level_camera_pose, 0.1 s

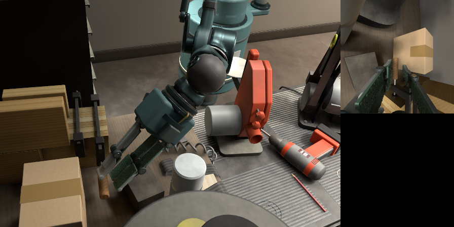R -81 640 478, -63 68 -38, -68 -72 -16, 35. Camera 738, 5 68 73, 100 -8 0
R480660370437568462432428484035

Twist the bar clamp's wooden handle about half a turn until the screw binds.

R483650373449578464422440482035
